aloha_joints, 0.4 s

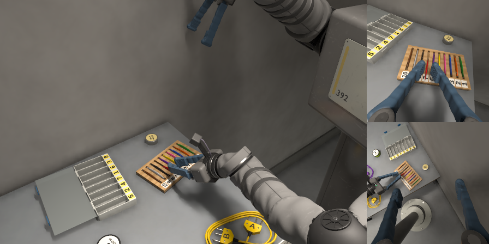R joints 123 -16 76 142 37 118 -158, 291 -455 358, 50 -2 -87, -13 -99 -5, 124. L joints 76 6 -114 100 17 -40 -88, 460 -247 55, 37 -76 -53, -89 -45 1, 14. Camera 728 414 766, -32 -73 -61, -91 40 0
[1.333, 0.100, -1.981, 1.741, 0.304, -0.691, -1.534, 0.11, 2.148, -0.286, 1.327, 2.471, 0.651, 2.063, -2.763, 1.00]

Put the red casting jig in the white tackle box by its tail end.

[1.317, 0.111, -1.988, 1.741, 0.268, -0.681, -1.545, 0.11, 2.147, -0.287, 1.326, 2.472, 0.651, 2.063, -2.762, 1.00]
